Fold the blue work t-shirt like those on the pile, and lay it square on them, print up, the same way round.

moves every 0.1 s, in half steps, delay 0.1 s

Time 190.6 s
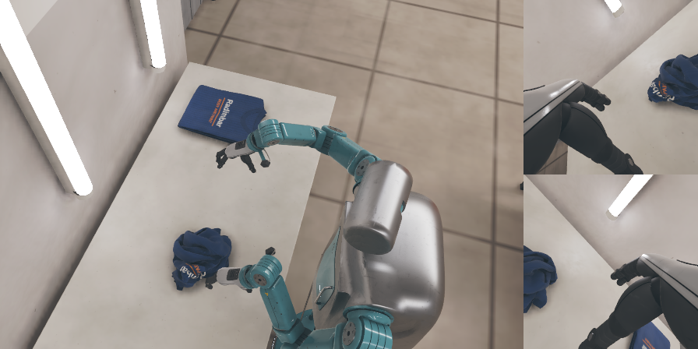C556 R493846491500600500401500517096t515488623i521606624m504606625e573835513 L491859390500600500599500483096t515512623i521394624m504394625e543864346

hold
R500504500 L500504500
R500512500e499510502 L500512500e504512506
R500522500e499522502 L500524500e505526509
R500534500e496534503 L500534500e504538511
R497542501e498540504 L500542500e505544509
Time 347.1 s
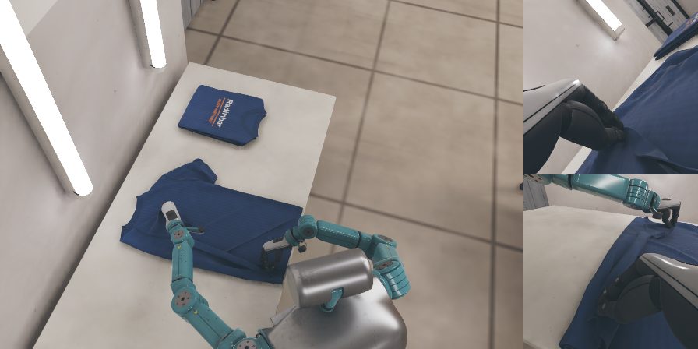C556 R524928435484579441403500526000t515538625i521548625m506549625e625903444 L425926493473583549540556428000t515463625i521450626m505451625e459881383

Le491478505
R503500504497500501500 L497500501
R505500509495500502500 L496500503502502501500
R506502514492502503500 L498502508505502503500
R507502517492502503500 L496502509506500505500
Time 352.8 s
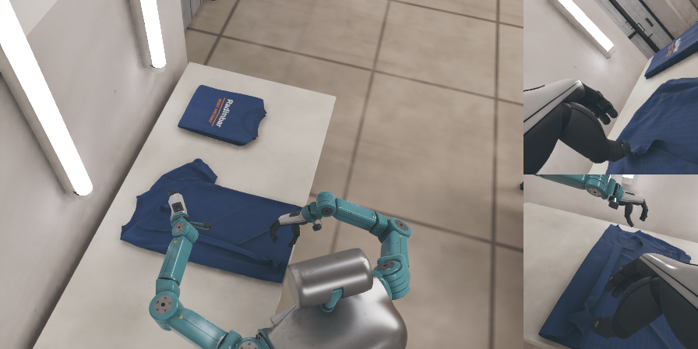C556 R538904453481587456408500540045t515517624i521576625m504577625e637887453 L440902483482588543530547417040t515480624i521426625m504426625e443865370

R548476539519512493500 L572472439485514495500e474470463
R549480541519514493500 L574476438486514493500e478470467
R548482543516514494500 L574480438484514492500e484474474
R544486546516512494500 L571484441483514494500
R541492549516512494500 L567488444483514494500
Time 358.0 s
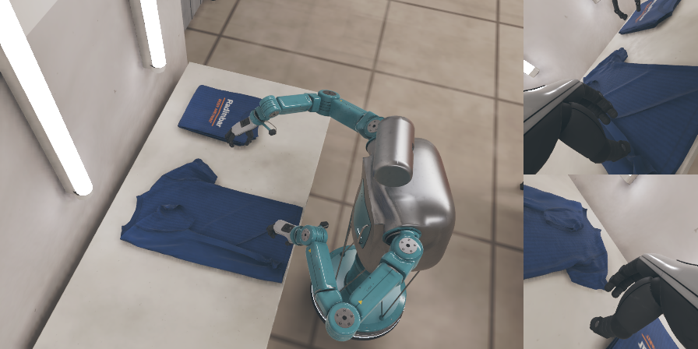C556 R489898557492600498403492478045t515517624i521576625m504577625e573874600 L535898452493600505583509445040t515480624i521426625m504426625e581854367

B503439559
B502442556
B502445554
B502449551
B502453546
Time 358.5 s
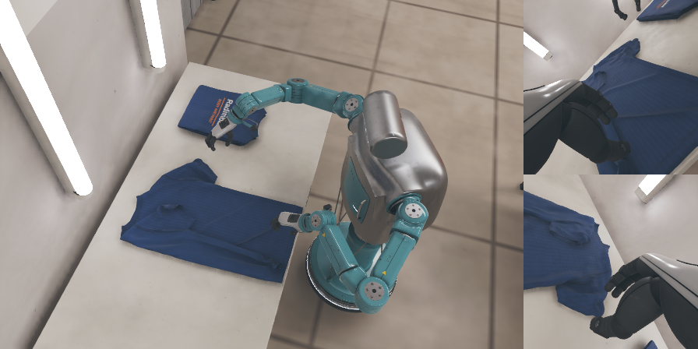C556 R471898553492600496410492457045t515517624i521576625m504577625e544874613 L539898461492600503593509464040t515480624i521426625m504426625e602854388

B501457542
B501461538
B501465534
B501469530
B500474525
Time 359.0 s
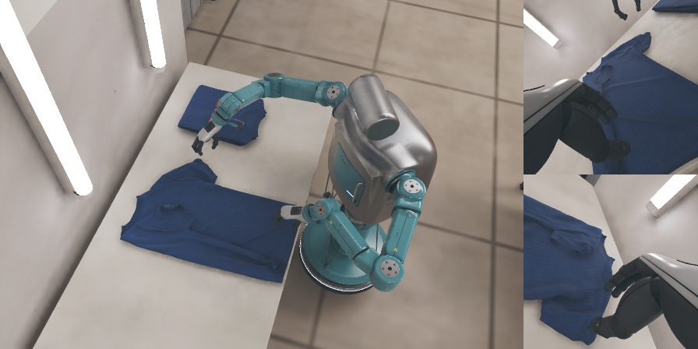C556 R459898548493600495417492444045t515517624i521576625m504577625e524874618 L540898467491600502597509479040t515480624i521426625m504426625e613854403

B500480520
B500485515
B500489511
hold
hold
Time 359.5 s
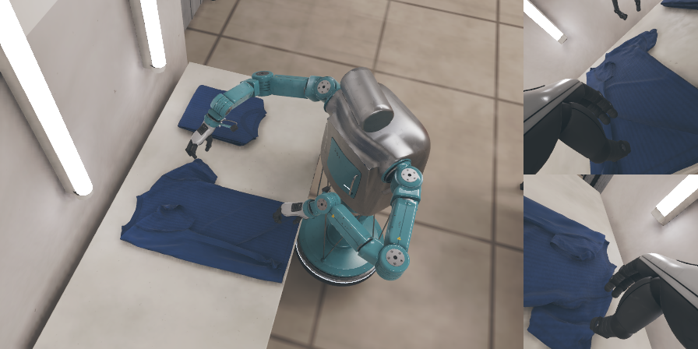C556 R455898545493600495421492439045t515517624i521576625m504577625e516874619 L540898470491600502599509485040t515480624i521426625m504426625e617854410

hold
hold
hold
R493500488498500504500t500503500i500497500m500497500 L500500504
R482500473495502506500t500509500i500492500m500491500 L503500508500502500500
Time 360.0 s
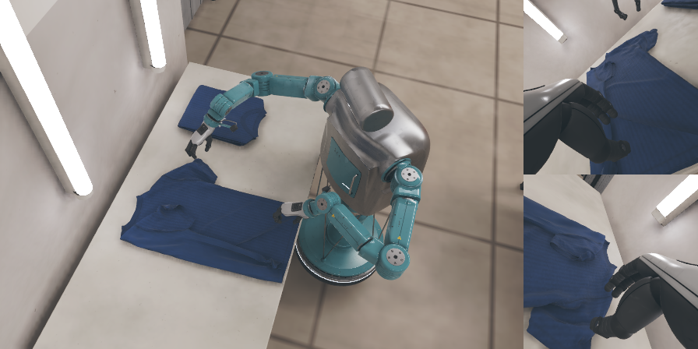C556 R455898545493600495421491439044t515517624i521576625m504577625e516875619 L540898470491600502598509485040t515480624i521426625m504426625e616854409

R473504460493504510500t500512500i500488500m500488500 L503502512500504500500
R470506452492504512500t500511500i500488500m500487500 L505502518499506497500
R469508449491504514500t500510500i500494500m500494500 L506502520499506497500
R466508450490504515500t500503500i500494500m500494500 L504502520499506497500
R469510449490504515500t500503500 L505502522500506500500
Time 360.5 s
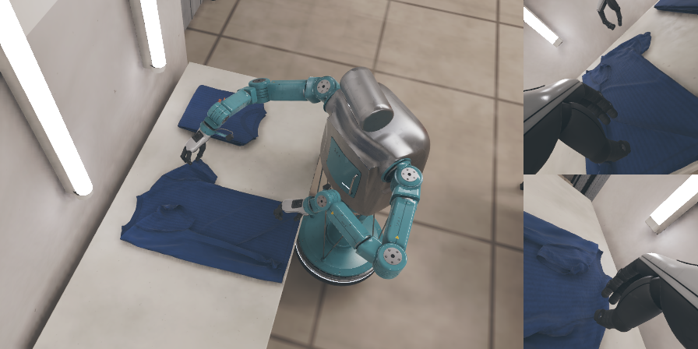C556 R447899533483598488421479443016t515532624i521563626m504563626e514879609 L541898474493600501598507481040t515480624i521426625m504426625e613854411

R471514450491504514500t500502499i500497499m500498499 L505502522500506500500
R471516450491504514500t501510497i500493498m500496498 L507504523501506498500
R472516451490506515500t500501500i500499500m500499500 L507504523499506497500
R472516451490506515500t500505499i500496499m500498500 L506504525
R474518452491504514500t501508497i499494498m500497499 L506504525500504500500
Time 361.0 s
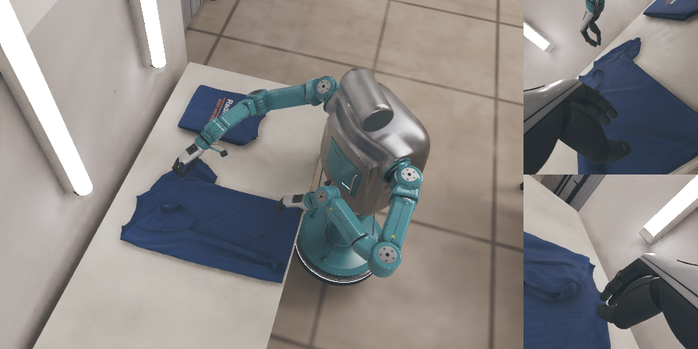C556 R438903519470593481422464449006t516537623i521557625m504558625e513884597 L543899480494600501597506475040t515480624i521426625m504426625e609855412

R475520455491504514500t499497501i500503501m500501500 L508506526501506498500
R476520453490504515500 L508508526499506497500
R475522450491502514500 L507508528
R474526448493500510500t500497501 L507510528501502498500
R473528445493500510500 L508514530499500497500
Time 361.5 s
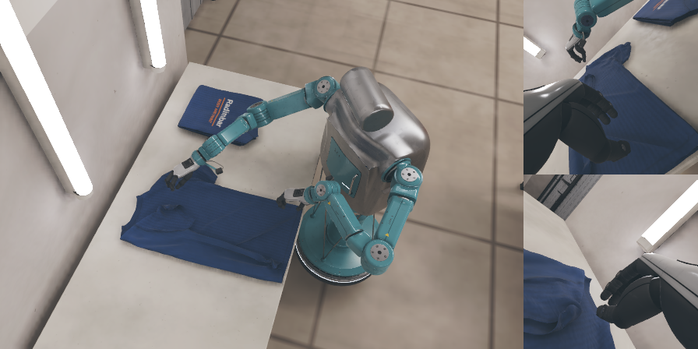C556 R431908506459587475426451454010t515534624i521559626m504559625e515888583 L545901487495600501596505472040t515480624i521426625m504426625e604857415

R473532445493502510500 L507516532499500497500
R478536454495502511500 L509518533499500497500
R483542465495500511500 L509522531
R489546481496500509500 L508524530501500498500e476512517
R494548495497500505500 L507524528
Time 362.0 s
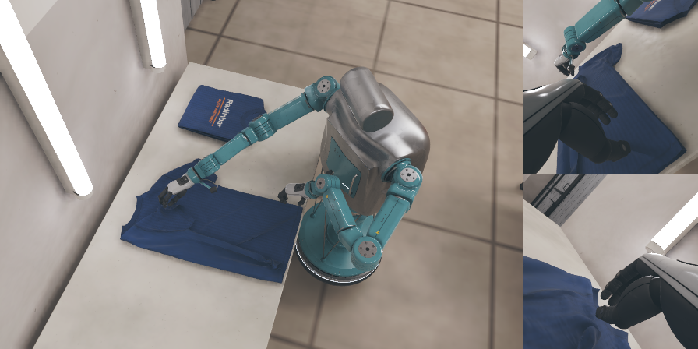C556 R425918494451582470430443457010t515534624i521560626m504559625e518888568 L547906496498600501596502472040t515480624i521426625m504426625e596860420

R499546502 L507522521
R500538504 L506518516
R500524504 L503510508
hold
hold
